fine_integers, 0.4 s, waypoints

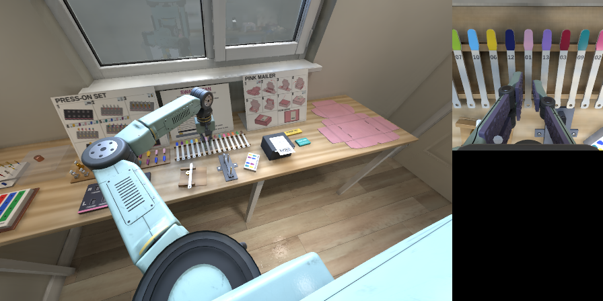R 774 -131 47, 0 0 -100, -10 -100 0, 14. Base. Camera 230 -28 589, 63 -24 -74, -35 -94 0
77404,-13102,4743,-31367,1497,44,1443,0,0,0

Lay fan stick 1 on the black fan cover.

77263,-13238,3144,-31402,1397,-36,1446,3,0,0
